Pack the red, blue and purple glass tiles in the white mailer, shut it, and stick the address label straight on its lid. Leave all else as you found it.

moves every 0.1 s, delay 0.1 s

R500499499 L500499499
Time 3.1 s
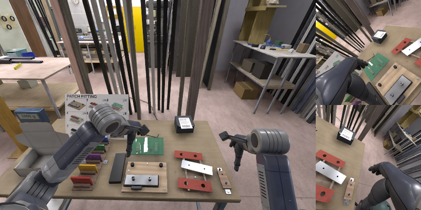C533 R579619343500600500529500596096t515488623i521606624m504606625r487607622l472604602e572620262 L476607350500600500471500404096t515512623i521394624m504394625r487393622l472396602e411602298 E517532

E491510
E470533
E447559
E435573
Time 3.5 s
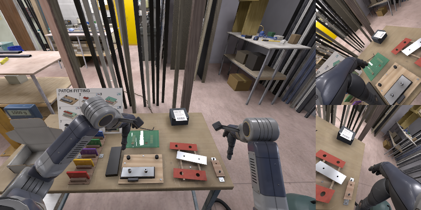C537 R570617350500600500523500597096t515488623i521606624m504606625r487607622l472604602e569618268 L467605349500600500477500403096t515512623i521394624m504394625r487393622l472396602e406600292 E513537

E443565
hold
hold
hold
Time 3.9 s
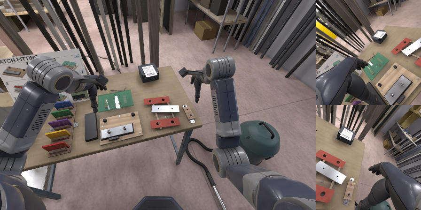C552 R541611366500600500500500600096t515488623i521606624m504606625r487607622l472604602e558613287 L440599343500600500499500400096t515512623i521394624m504394625r487393622l472396602e394594274 E501551

hold
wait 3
R501498499 L501498499
R501493499e500493500 L501492499e500493501
R501484499e500484500 L501484499e500484500
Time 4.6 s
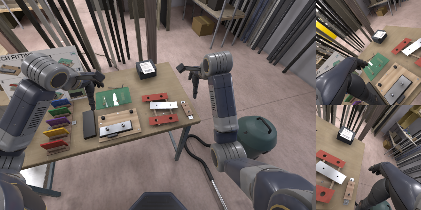C552 R540611367500600500499500600096t515488623i521606624m504606625r487607622l472604602e557613288 L439599342500600500500500400096t515512623i521394624m504394625r487393622l472396602e393594273 E500552

R501477498e500478501 L501477498e500479501
R501475498e500477502 L500475498e500477503
R500476499e500478502 L500476499e500478502
R500479499e500479501 L501479499e500479501
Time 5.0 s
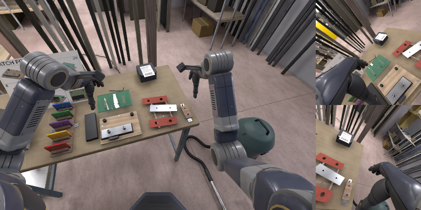C552 R540610367500600500499500600096t515488623i521606624m504606625r487607622l472604602e557612288 L439598342500600500500500400096t515512623i521394624m504394625r487393622l472396602e393594274 E500552

R500485499e500482497 L501485499e501483498
Re500490497 L500493499e501492497
hold
hold
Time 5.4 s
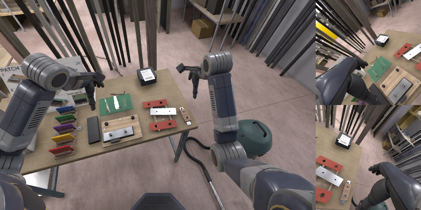C552 R540611367500600500499500600096t515488623i521606624m504606625r487607622l472604602e557613287 L439599342500600500501500400096t515512623i521394624m504394625r487393622l472396602e393595273 E500552

hold
hold
hold
B500503501
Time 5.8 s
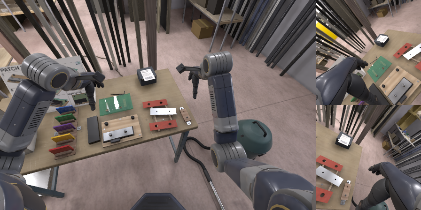C552 R540611367500600500499500600096t515488623i521606624m504606625r487607622l472604602e557613287 L439599342500600500501500400096t515512623i521394624m504394625r487393622l472396602e393594273 E500552

B501509503
B502516505
B502522507
B503528509
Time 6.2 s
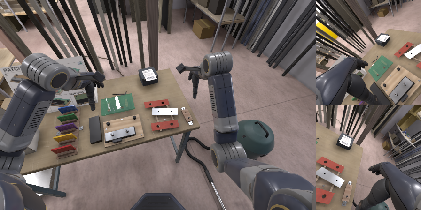C552 R539611367500600500499500600096t515488623i521606624m504606625r487607622l472604602e556613288 L439599342500600500501500400096t515512623i521394624m504394625r487393622l472396602e392594273 E500552

B503534510
B504539512
B504544514
B504548515
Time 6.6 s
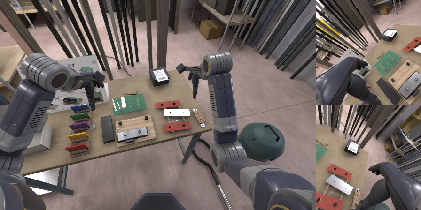C552 R540611367500600500499500600096t515488623i521606624m504606625r487607622l472604602e557613287 L439599342500600500501500400096t515512623i521394624m504394625r487393622l472396602e393594273 E500552

B504553516
B505556517
B506559519
B506561520
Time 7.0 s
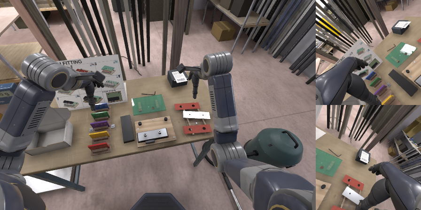C552 R540611367500600500499500600096t515488623i521606624m504606625r487607622l472604602e557613287 L439599342500600500501500400096t515512623i521394624m504394625r487393622l472396602e393594273 E500552

B505563520
B505565520
B505565520
B506565520
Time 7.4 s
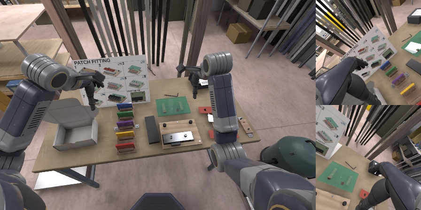C552 R540611367500600500499500600096t515488623i521606624m504606625r487607622l472604602e557613287 L439599342500600500500500400096t515512623i521394624m504394625r487393622l472396602e393594273 E500552

B506564520
B505563520
B505561519
B505558518
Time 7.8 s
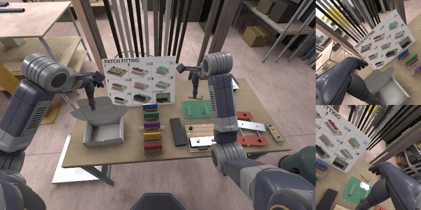C552 R540611367500600500499500600096t515488623i521606624m504606625r487607622l472604602e558613287 L439599342500600500501500400096t515512623i521394624m504394625r487393622l472396602e393594273 E500552

B505555517
B505551516
B504547515
B504543513
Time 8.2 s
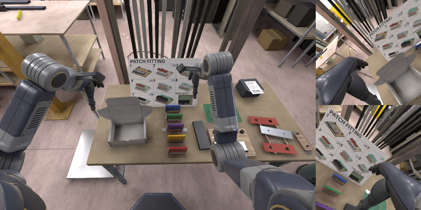C552 R540611367500600500499500600096t515488623i521606624m504606625r487607622l472604602e558613287 L440599342500600500500500400096t515512623i521394624m504394625r487393622l472396602e394594273 E500552

B504538512
B503532510
B502526508
B502520506
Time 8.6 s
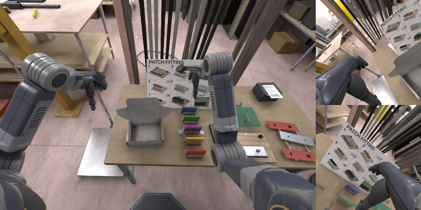C552 R540611367500600500499500600096t515488623i521606624m504606625r487607622l472604602e558613287 L440599342500600500500500400096t515512623i521394624m504394625r487393622l472396602e394594273 E500552

B501513504
B501507502
hold
hold
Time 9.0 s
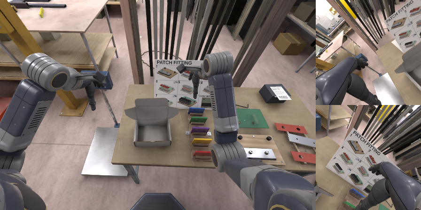C552 R540611367500600500499500600096t515488623i521606624m504606625r487607622l472604602e558613287 L440599342500600500500500400096t515512623i521394624m504394625r487393622l472396602e394594273 E500552

hold
hold
hold
hold
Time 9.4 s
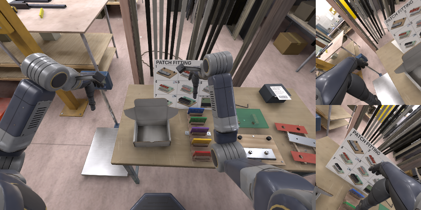C552 R540611367500600500499500600096t515488623i521606624m504606625r487607622l472604602e557613287 L439599342500600500500500400096t515512623i521394624m504394625r487393622l472396602e393594273 E500552

hold
hold
hold
Ri499500500m500495500r500499500
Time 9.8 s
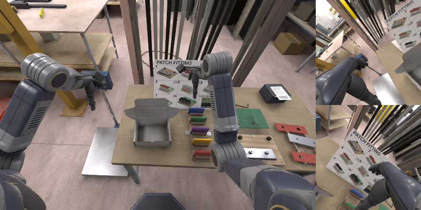C552 R540611367500600500499500600096t515488623i521606624m504606625r487607622l472604602e557613287 L439599342500600500501500400096t515512623i521394624m504394625r487393622l472396602e393594273 E500552

Ri497500500m500471496r500482501l500495503
Ri495500500m501446477r501452490l503467506
Ri495500500m502446460r502437461l507440489
Rm502467454r502454449l507441461
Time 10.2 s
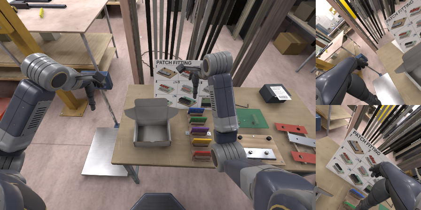C552 R540611367500600500499500600089t515488623i518605624m504577621r488587622l472596607e557613287 L439599342500600500500500400096t515512623i521394624m504394625r487393622l472396602e393594273 E500552

Rm501488470r502480458l503468454
Rm500499488r501497482l501493467
Rm500499496l501501490
Rr500500495l500500496
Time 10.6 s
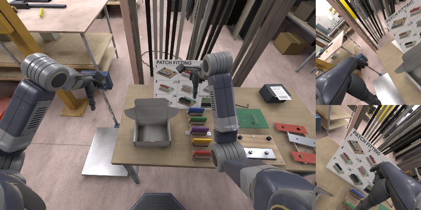C552 R540611367500600500499500600072t515488623i515605624m506544576r490540571l478539564e557613287 L439599342500600500500500400096t515512623i521394624m504394625r487393622l472396602e393594273 E500552

Rl500500498
Rr500500498l500500498
Rr500500499 Li501500500r500511501l500502501
Li502500500m501500500r500542494l502524507
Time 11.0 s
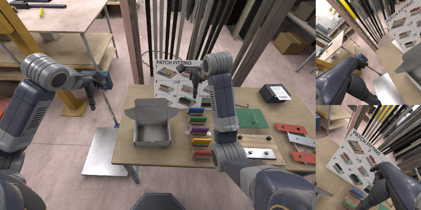C552 R540611367500600500499500600072t515488623i515605624m506543574r490540567l478539560e557613287 L439599342500600500500500400096t515512623i521394624m504394625r487393622l472396602e393594273 E500552

Lm502500500r502564467l506554496
Li502500500r503553448l507562468
Lr502526452l504540454
Ll502514464
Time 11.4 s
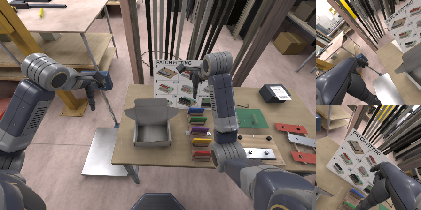C552 R540611367500600500499500600072t515488623i515605624m506543574r490540566l479539560e557613287 L439599342500600500501500400096t515512623i523394624m506394625r489456593l477448599e393594273 E500552

Lr500500492
Ll501500497
Lr500499499l501500498
Ll501500498
hold
Ll500500498
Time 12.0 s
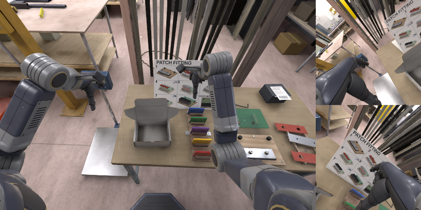C552 R540611367500600500499500600072t515488623i515605624m506543574r490540566l479539560e557613287 L439599342500600500500500400096t515512623i524395624m506394625r490460566l479462562e393594273 E500552

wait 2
Ll500499499
L501500500501501500500
L503500502501502499500e505507500
L505501504502504498500e511513500
L506503506504506497500e515519498
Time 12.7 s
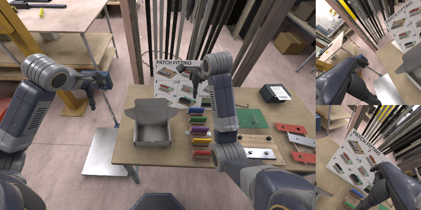C552 R540611367500600500499500600072t515488623i515605624m506543574r490540566l479539560e557613287 L440599343501600501499501400096t515512623i524395624m506394625r490460566l478461560e394596273 E500552

L506505508505507497500e520524495
L506508509506508496500e526527493
L504512509506508497500e530530490
L502517509506507498500e533530488
